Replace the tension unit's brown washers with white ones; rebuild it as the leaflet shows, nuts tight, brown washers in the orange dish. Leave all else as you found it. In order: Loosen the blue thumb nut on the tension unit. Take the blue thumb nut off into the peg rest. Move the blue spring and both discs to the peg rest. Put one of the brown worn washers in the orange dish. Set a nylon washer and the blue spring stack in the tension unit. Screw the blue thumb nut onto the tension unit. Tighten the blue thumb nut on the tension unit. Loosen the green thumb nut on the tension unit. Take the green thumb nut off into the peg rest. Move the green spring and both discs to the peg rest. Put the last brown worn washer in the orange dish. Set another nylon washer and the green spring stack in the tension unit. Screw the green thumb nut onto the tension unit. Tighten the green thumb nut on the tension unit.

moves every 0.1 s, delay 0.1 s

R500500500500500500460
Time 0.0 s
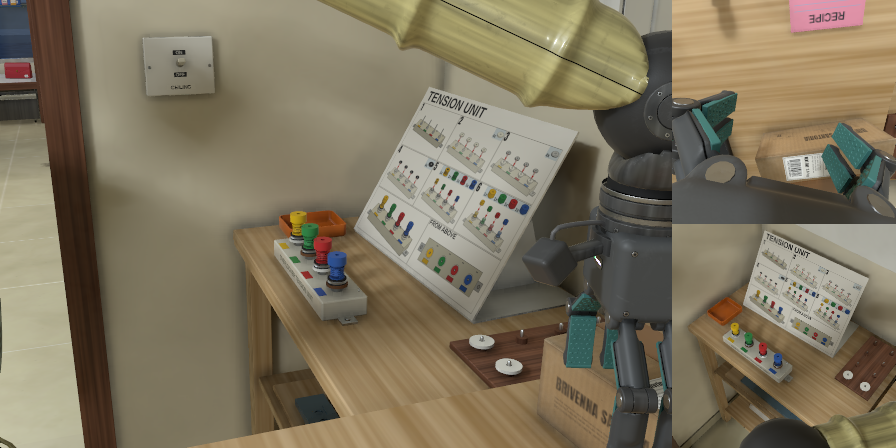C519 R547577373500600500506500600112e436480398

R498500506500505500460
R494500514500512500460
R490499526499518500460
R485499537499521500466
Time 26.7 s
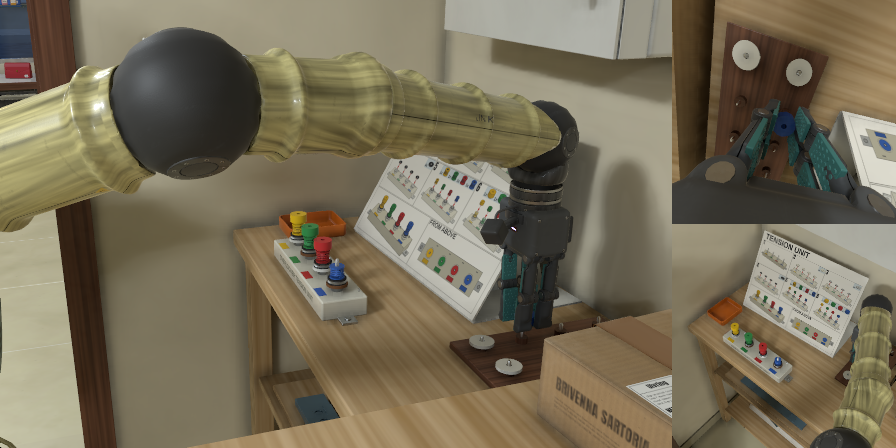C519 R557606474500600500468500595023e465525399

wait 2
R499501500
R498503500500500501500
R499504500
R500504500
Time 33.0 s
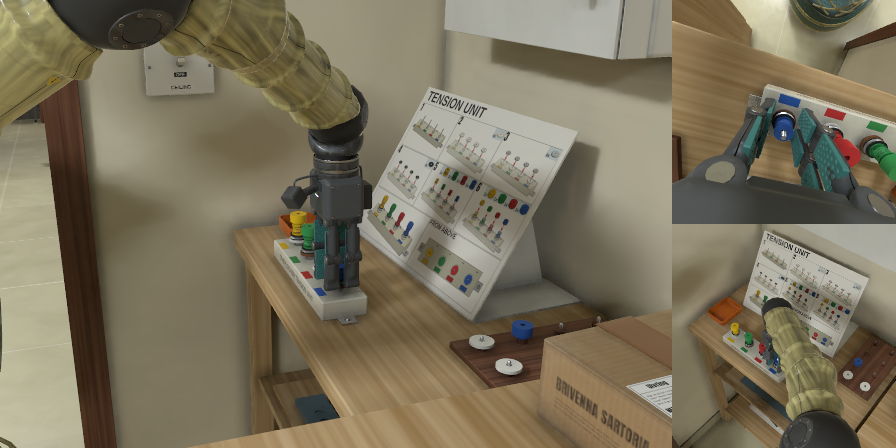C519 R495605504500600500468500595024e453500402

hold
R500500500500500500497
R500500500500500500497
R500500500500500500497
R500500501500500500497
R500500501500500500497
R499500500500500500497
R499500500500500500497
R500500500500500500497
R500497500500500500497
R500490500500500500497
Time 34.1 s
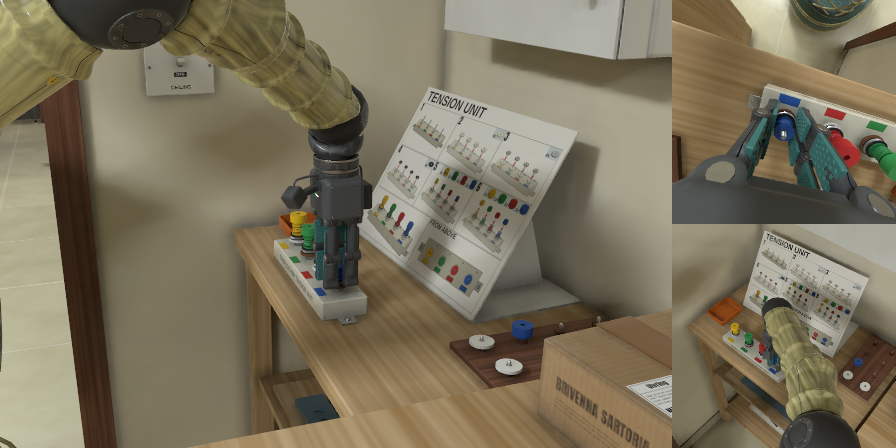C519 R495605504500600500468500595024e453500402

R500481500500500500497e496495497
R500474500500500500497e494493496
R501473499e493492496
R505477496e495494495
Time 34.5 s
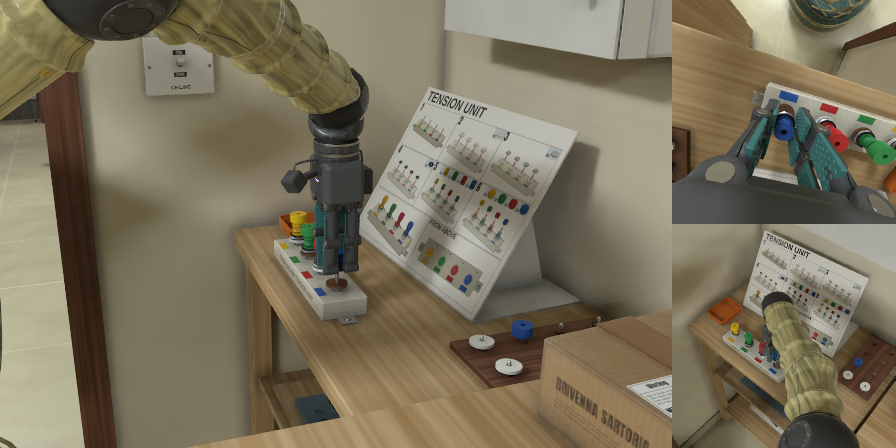C519 R496596504500600500468500595024e450497400

R512484491e498499494
R523493483e501505490
R532501476e504510488
R537505472e506513487
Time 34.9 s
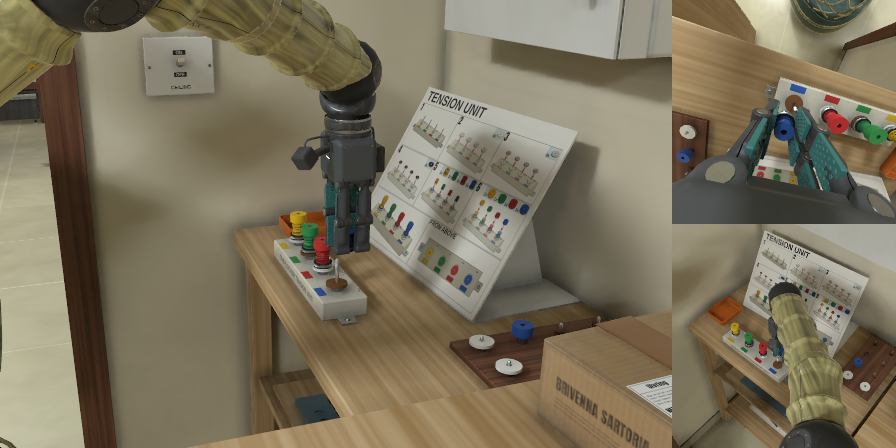C519 R503591499500600500468500595024e450499395

R539508471e507515488
R539509471499500500500e507516489
R539509470e508517490
R540509470e507517491
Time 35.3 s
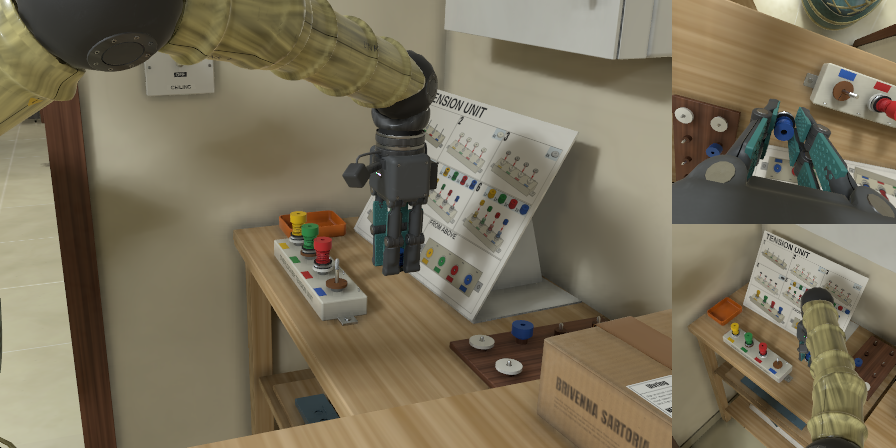C519 R520594486499600500468499595024e454506390

R539510471e507516493
R536510473e507516494
R532512477e507515496
R524515482e506514498
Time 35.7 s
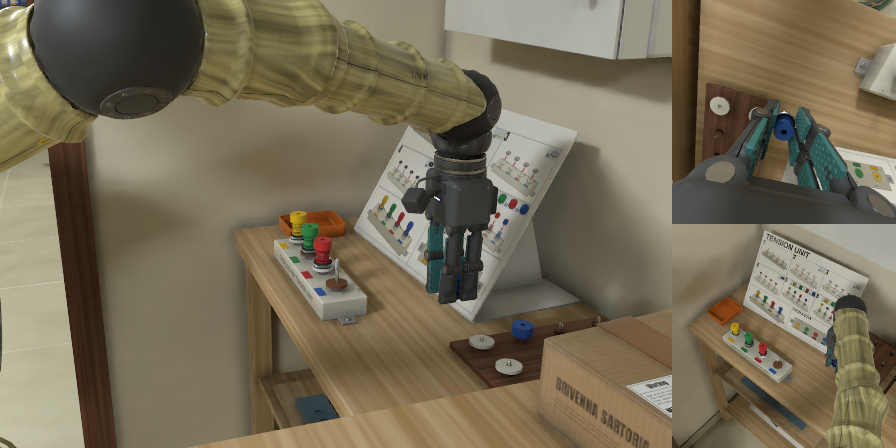C519 R538599472499600500468499595024e457514388

R516517488e505512499
R508514495e503508499
R502510500
R500505501
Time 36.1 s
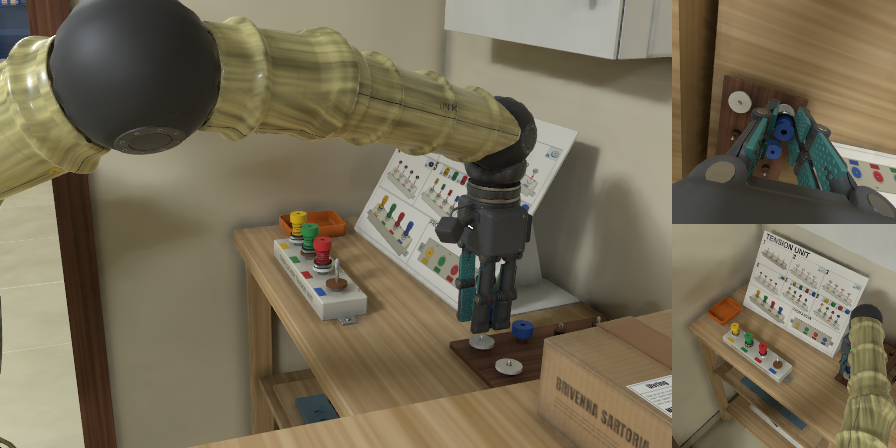C519 R542605469499600500468500595024e459518388

hold
hold
hold
R499500500
R499502500
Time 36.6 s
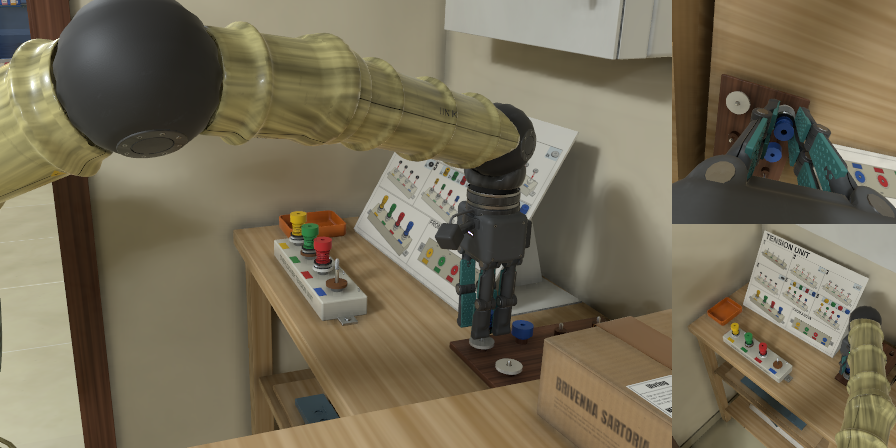C519 R542606469499600500468500595024e459518388

R499504500
R499505500
R500504500500501499500
R500503500
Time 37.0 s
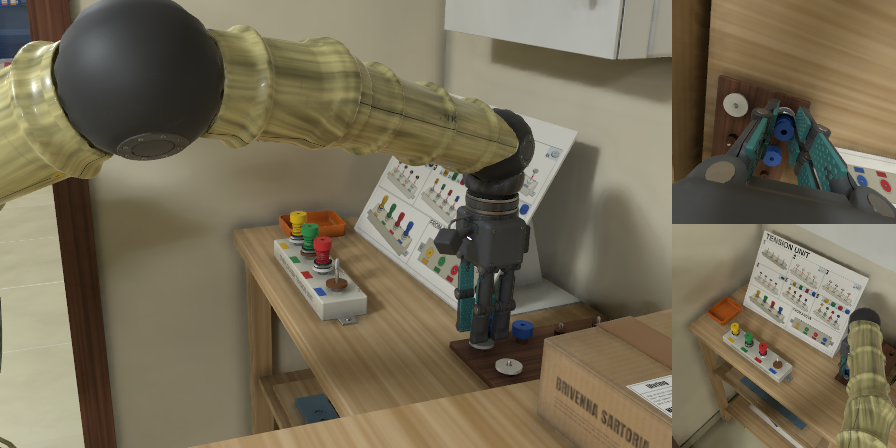C519 R542608469500600500469500595024e459518388

R500503500
R500503501500500500497
R500503501500500500497
R500502500500500500497
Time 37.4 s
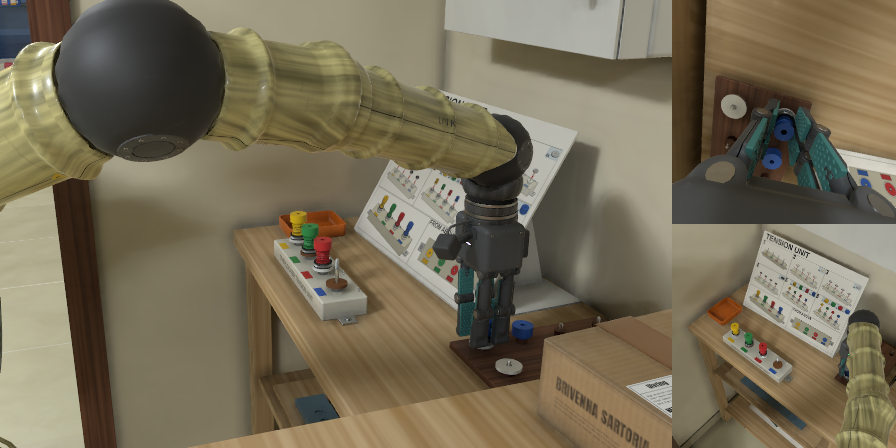C519 R542610469500600500469500595024e459519388

R499501500500500500497
R500501500500500500497
R500502500500500500497
R500503500
R500500500
hold
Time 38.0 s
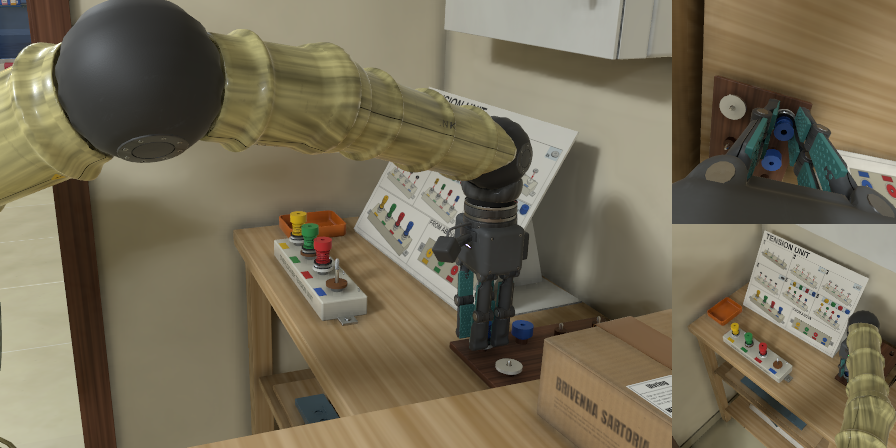C519 R542610469500600500469500595024e459519388

hold
hold
hold
hold
R500500500500500500515
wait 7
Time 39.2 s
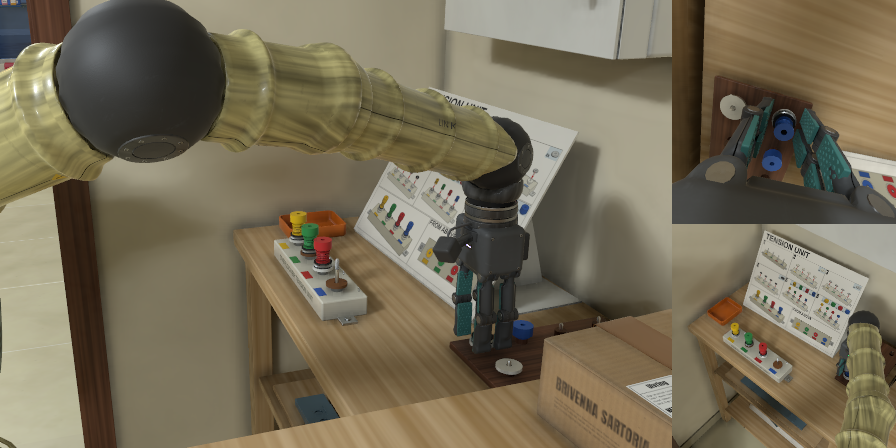C519 R542610469500600500469500595039e459519388

R499499501
R499493501
R500485500
R499477500
R498475502
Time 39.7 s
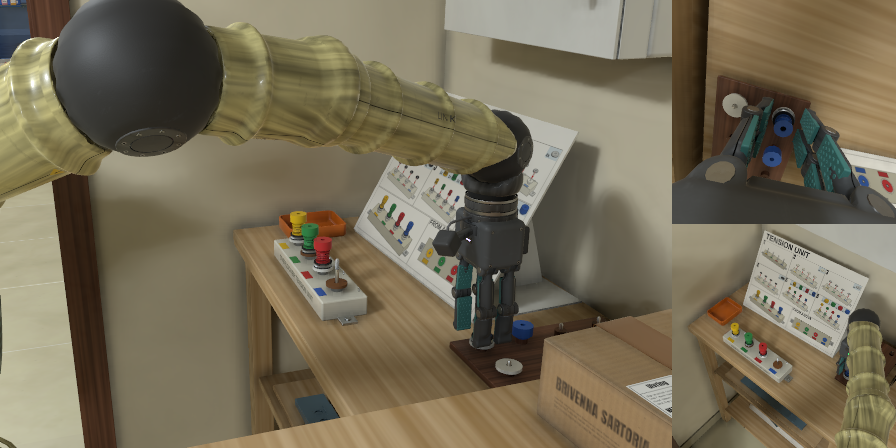C519 R542606469500600500469500595039e458516388

R491477508e495490500
R481480515
R471486522
R463489528
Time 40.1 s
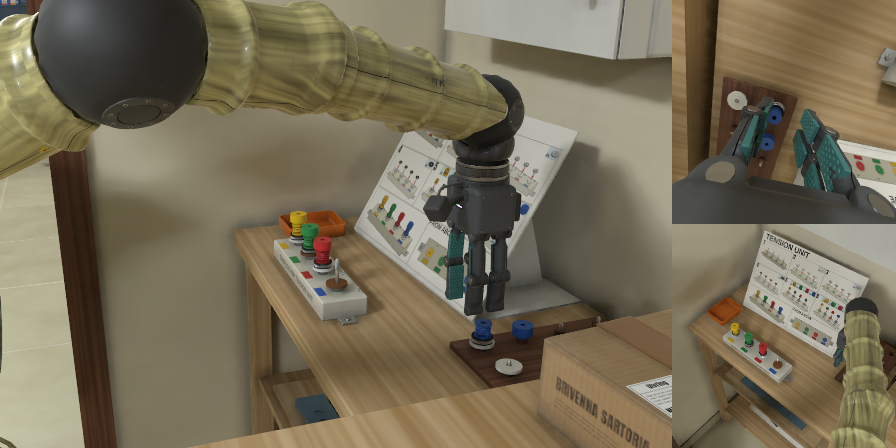C519 R536596473500600500469500595039e455509389

R459491531e493484506
R459492531e494487506
R459494530
R459493531
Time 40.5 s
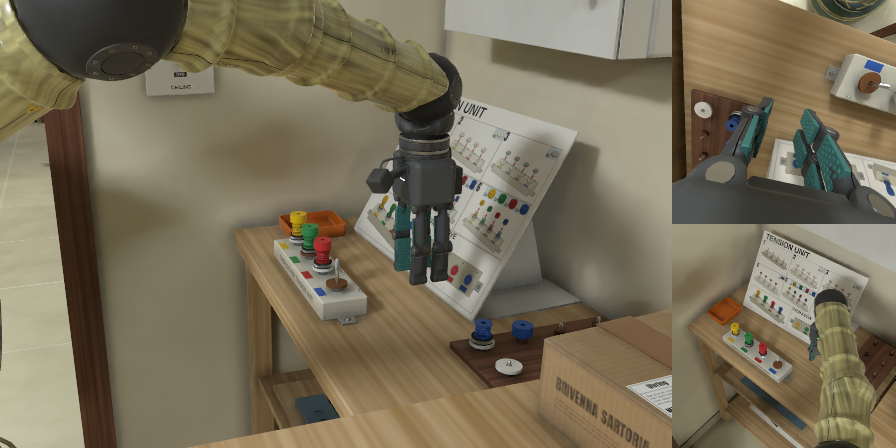C519 R519593486501600500469500595039e452502392

R460493531e494486513
R462495529e496490512
R468501525
R474505521
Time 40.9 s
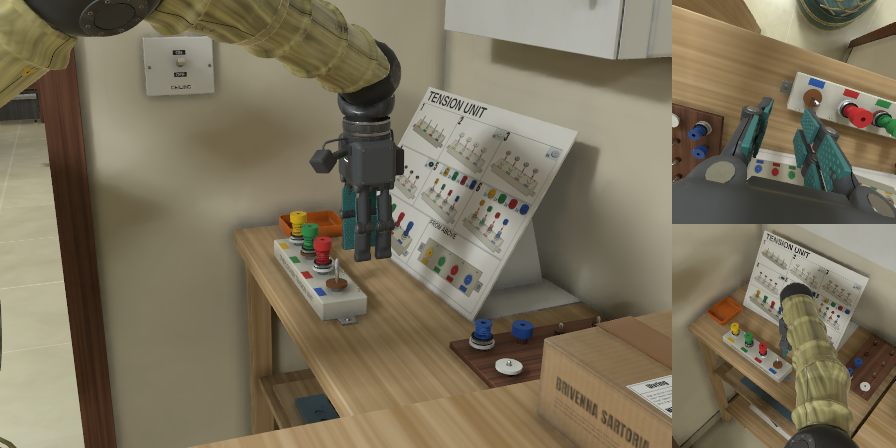C519 R502590499501600500469501595039e449496398

R483512513
R491519506
R497525502e509512502
R500527501
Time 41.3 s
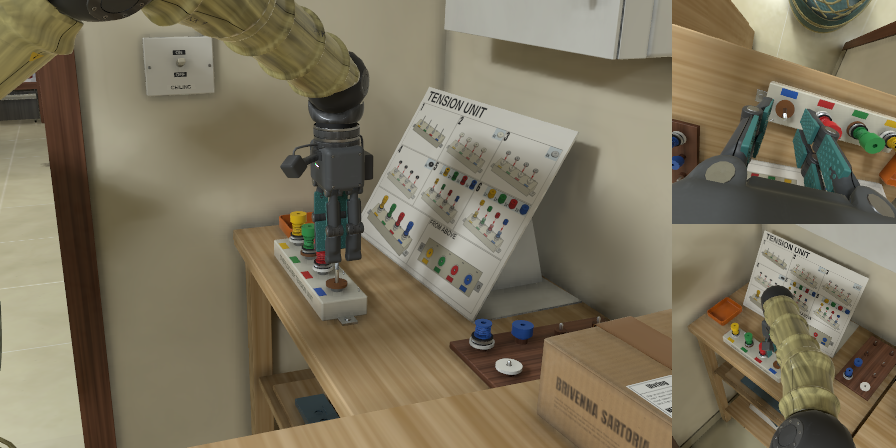C519 R495597504500600499469501595039e451497402

R500523500
R500516500
R499508500
hold
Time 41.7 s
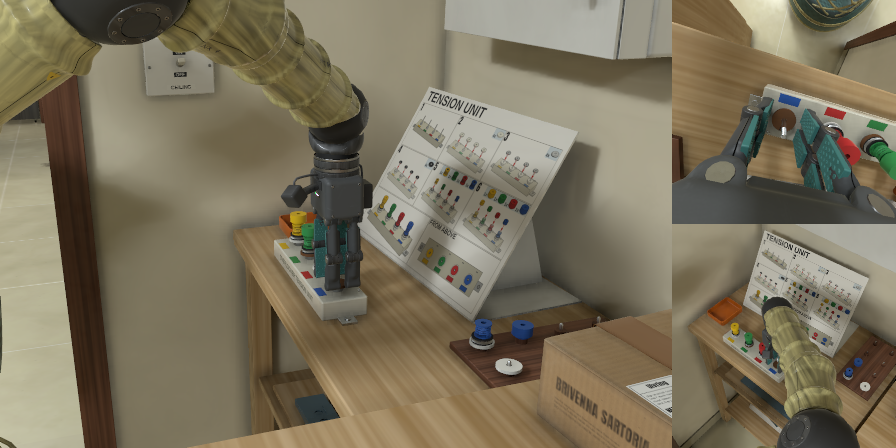C519 R495606504500600500469500595039e453500403

R500500500
R500499501500500500486
hold
R500500500
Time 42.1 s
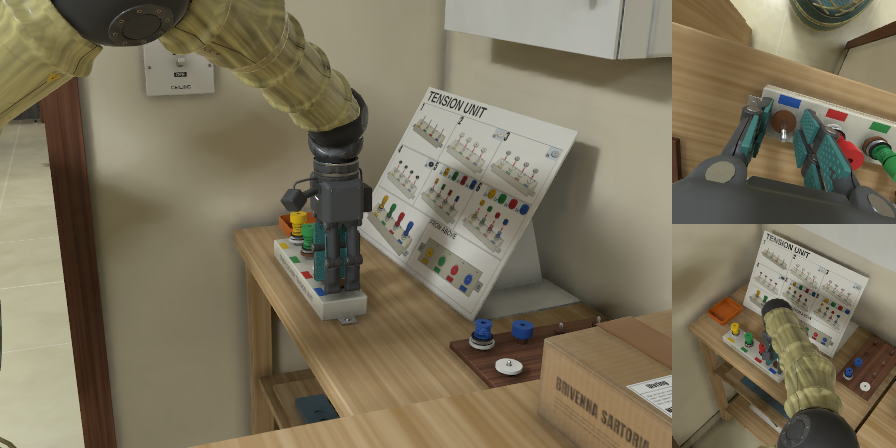C519 R495606504500600500469500595032e453500403

hold
hold
hold
R500491500
R500481500
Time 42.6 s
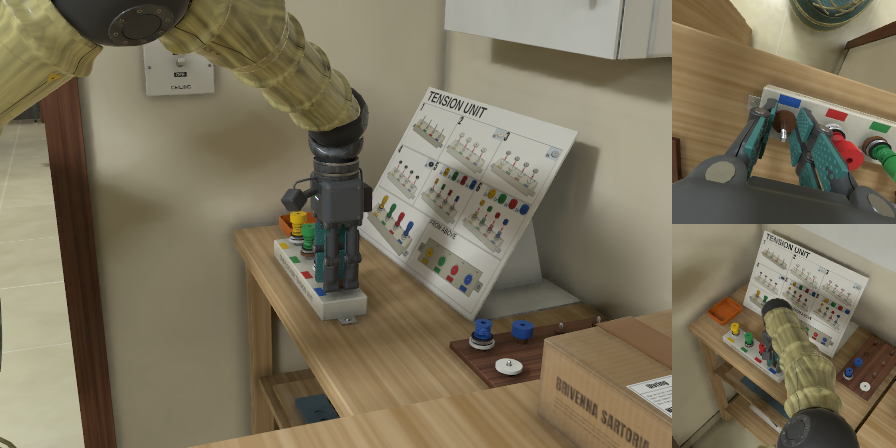C519 R496605504500600500469500595028e452499403

R499471500e493492494
R499467502
R499471508500501501500
R499476518500503500500
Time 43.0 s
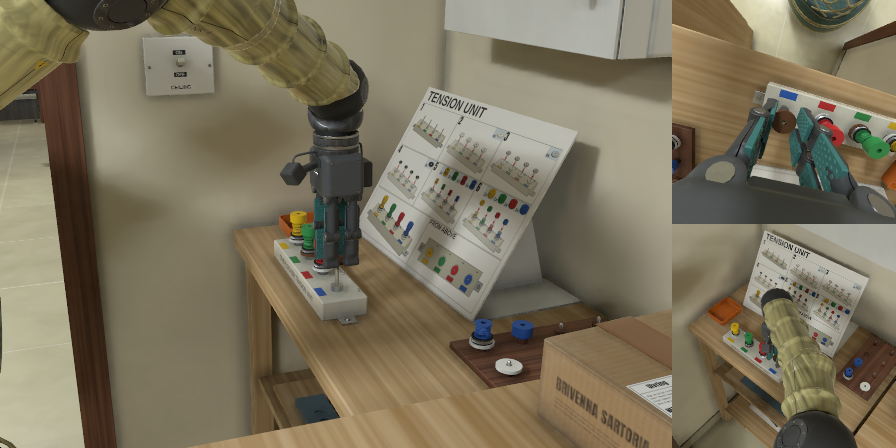C519 R495593505500600500469500595028e449495402

R498488532500505500500e501496526
R497496543500506500500e505501537
R496503550500506500500e506503545
R495505553500505500500e505504548
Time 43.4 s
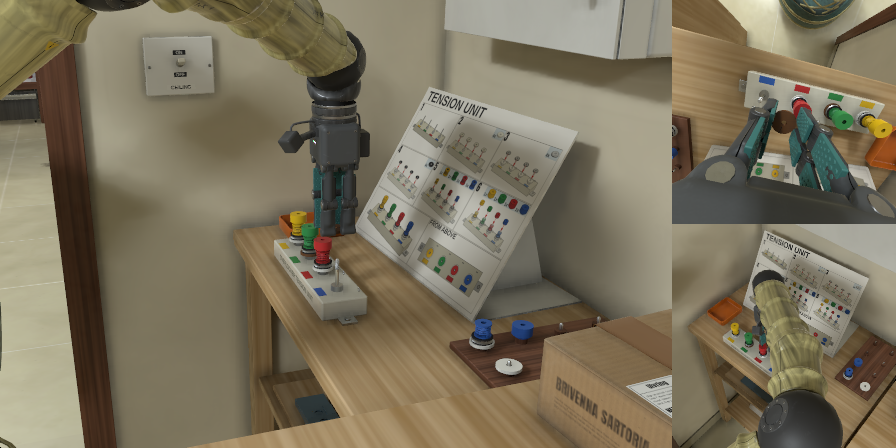C519 R494589523500600500478500597028e450494417

R495506553500505500500e504506549
R496507552500506500500e502507548
R496507552501506500500e500509548
R495506553501505499500e499511548
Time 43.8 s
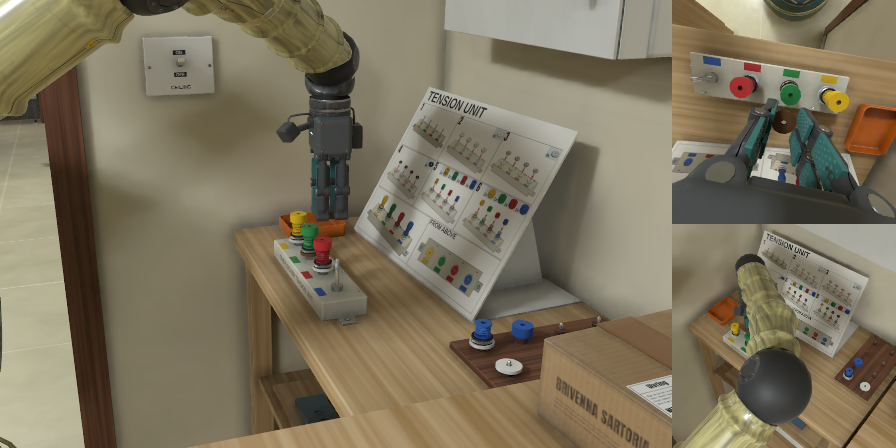C519 R493591543499600499485501599028e451497439

R495506553501505499500e498513548
R496507553501506500500e496514548
R496509550501506500500e495515547
R496512544500505499500e497518541
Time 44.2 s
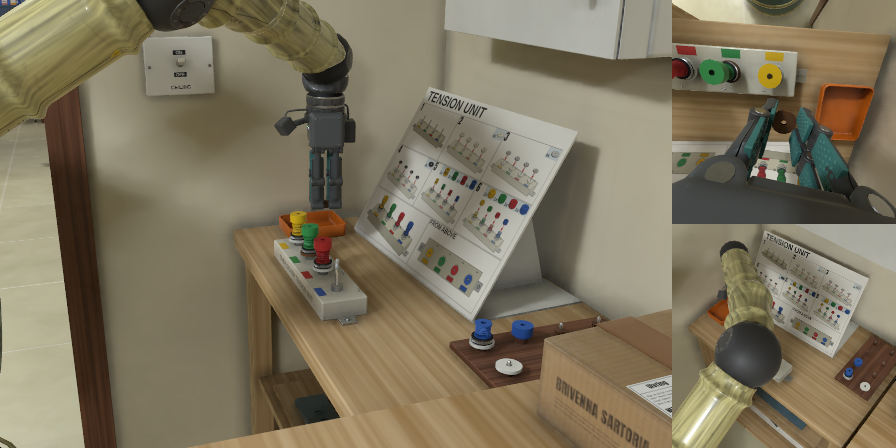C519 R491594566499600500493500600028e450504460

R497517533500505499500e505526526
R499521522501505499500e513532512
R501519510e513526502
R500514503e509517498
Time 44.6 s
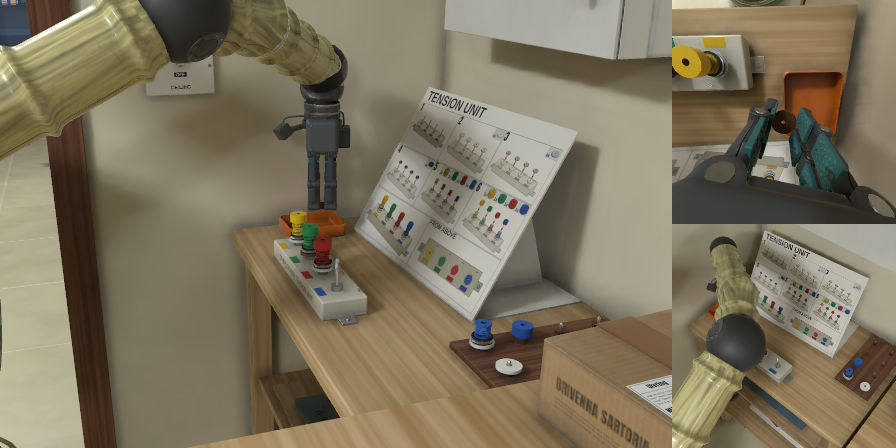C519 R490603579500600500500500600028e453516468

R499507500
hold
hold
hold
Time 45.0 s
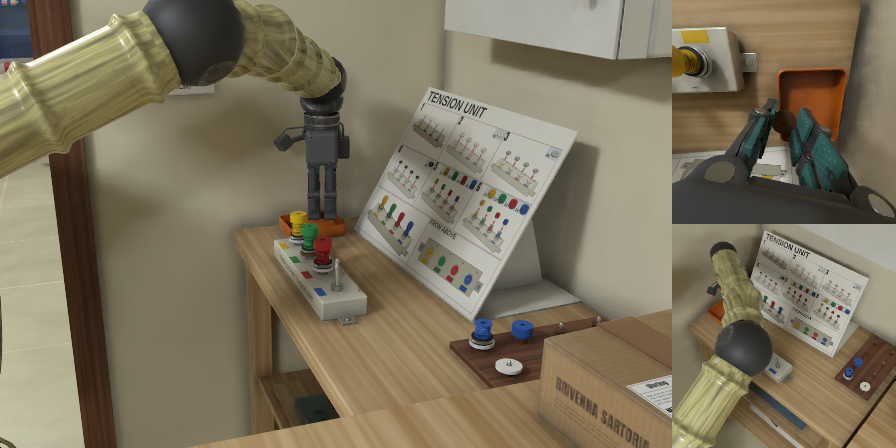C519 R490605579500600500500500600028e454518468

hold
Re506509496
Re511517493
Re513521492
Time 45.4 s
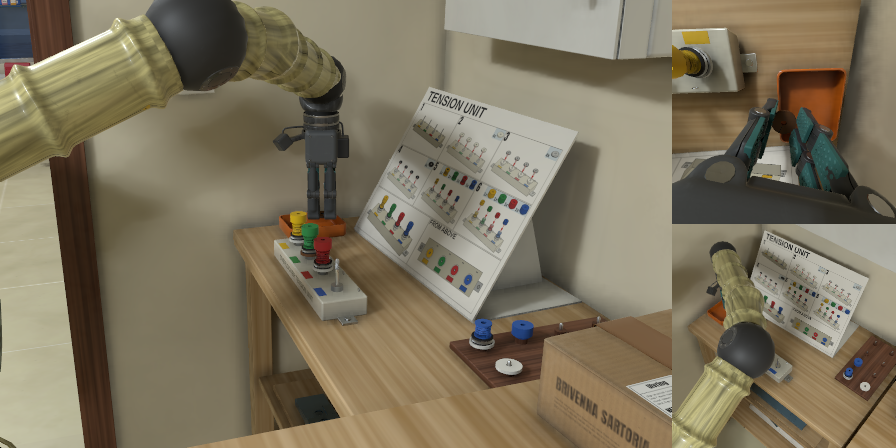C519 R489604579500600500500500600028e457521466

Re512522492
Re511523493
R500499501e510523495
R500493502500495500500e505512498
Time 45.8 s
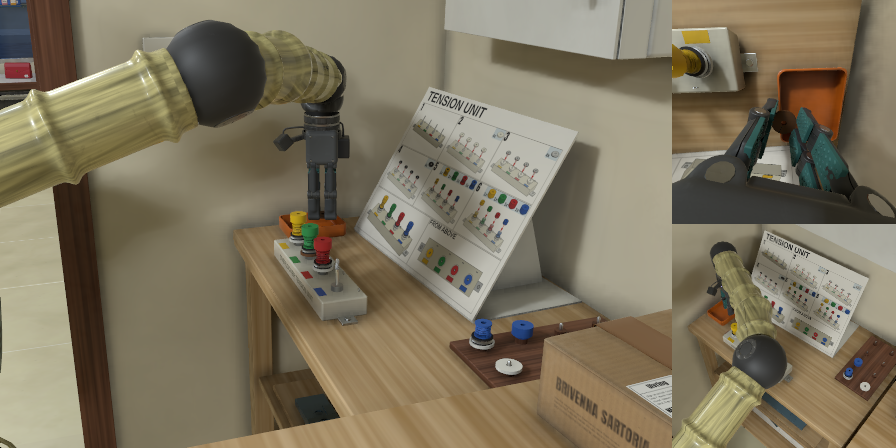C519 R490604579500600500500500600028e462531463

R500486505500489500500e500502503
R498485513500486500500e495499512
R498490521500484500500e493504521
R498501521500484500500e495510521
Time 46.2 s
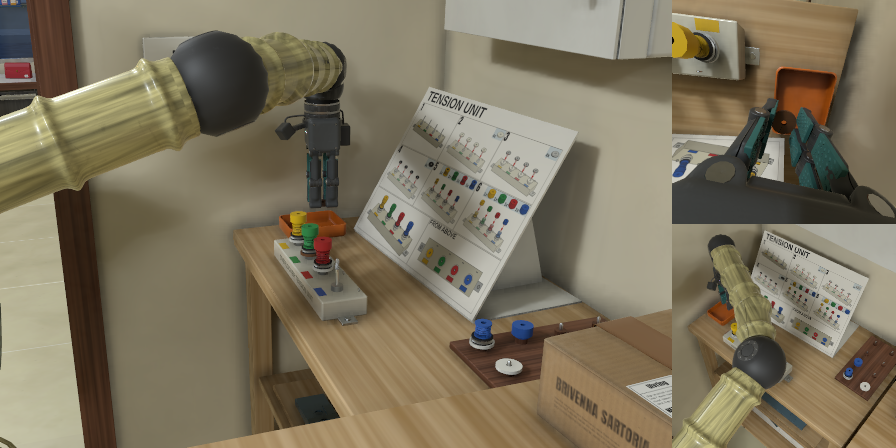C519 R489599584500600500480500598028e460532468

R499510516500487500500
R500513508500492499500
R500512502
R499508500
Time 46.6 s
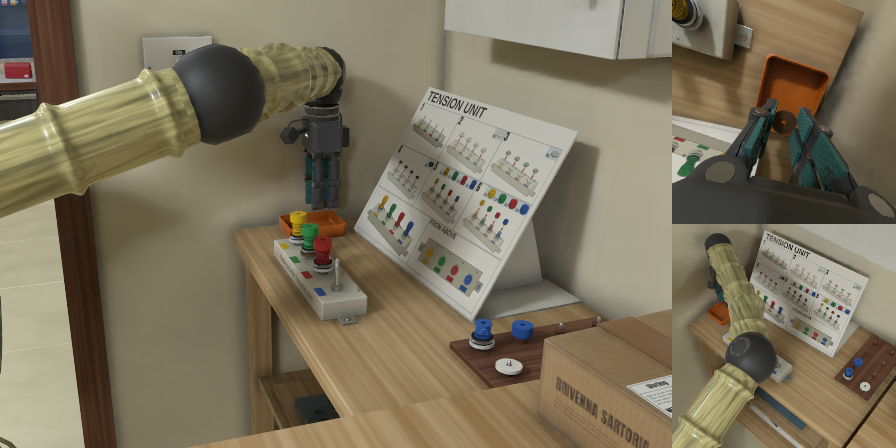C519 R489604589500600500467500595028e460536473

hold
hold
hold
R499506500
R499512500
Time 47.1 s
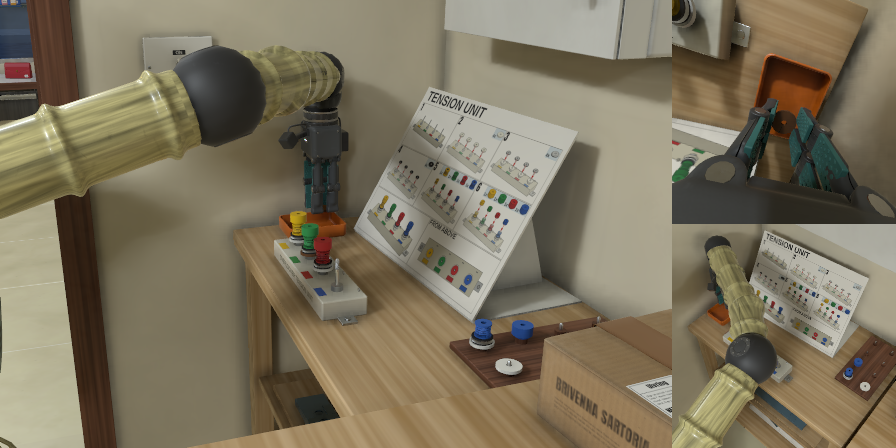C519 R489606589500600500468500595028e460536473

R499516500e503510500
R500515500e503511500
R500513500
R500509500
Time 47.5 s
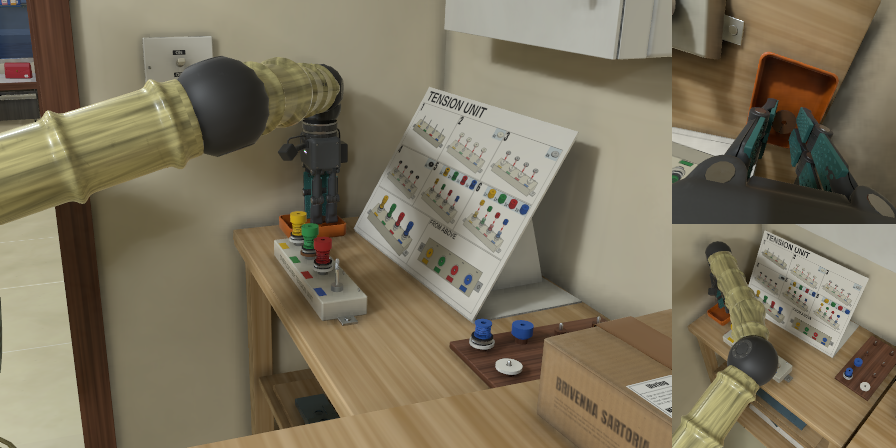C519 R489612589500600500468500595028e461540473

R499504500
hold
hold
hold
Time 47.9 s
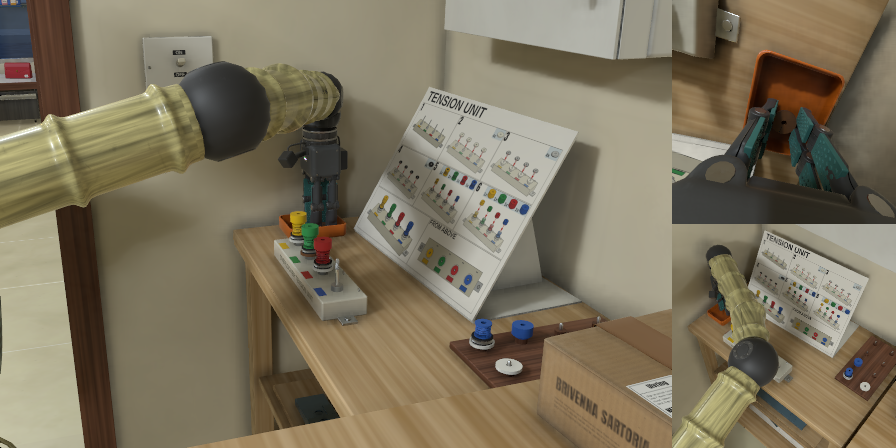C519 R489613589500600500468500595028e461541473

R500500500500500500511
hold
hold
hold
